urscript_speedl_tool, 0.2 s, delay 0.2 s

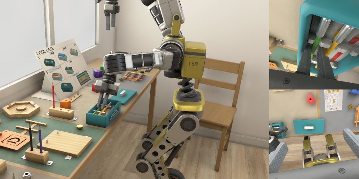R -119 256 1612, 0 100 0, 17 0 99, 110. L -134 603 1295, -23 84 -50, 95 9 -29, 12. Base. Camera 654, 2 36 93, 100 -6 0

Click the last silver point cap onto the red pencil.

speedl(in_tool([0.000, 0.000, 0.000, 0.00, 0.00, 0.00]), a=5) # right
rq_move(0) # right
speedl(in_tool([-0.035, -0.005, -0.054, 0.00, 0.00, 0.00]), a=5) # left
rq_move(226) # left
set_base([0.000, 0.000, 0.00])
